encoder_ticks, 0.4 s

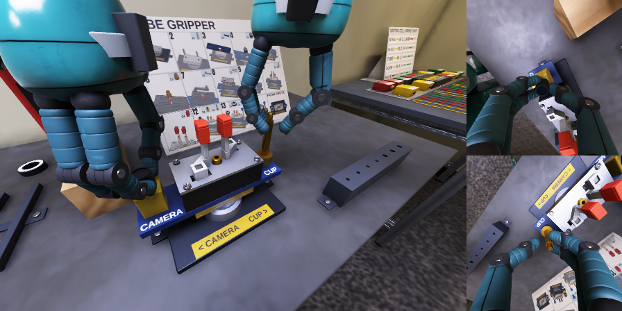R joints 82 43 -64 107 88 -93 3, 399 -59 139, -3 4 -100, 23 97 3, 13, tips 0 -15 145, 12 15 147, -12 15 147. L joints 105 53 -99 124 -81 66 85, 319 99 114, -7 0 -100, 100 -6 -7, 10, tips 0 14 145, 12 -13 146, -12 -13 145. Torso joints 487. Base. Head 0 38. Camera 195 0 237, 79 0 -61, 0 -100 0
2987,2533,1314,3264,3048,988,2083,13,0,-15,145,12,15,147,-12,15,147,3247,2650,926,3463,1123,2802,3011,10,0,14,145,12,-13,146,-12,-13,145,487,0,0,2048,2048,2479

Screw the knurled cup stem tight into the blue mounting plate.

3009,2512,1296,3216,3068,973,1463,12,0,-15,145,12,15,147,-12,13,146,3247,2650,925,3463,1122,2801,3012,0,0,-11,131,12,9,135,-12,9,133,487,0,0,2048,2049,2478
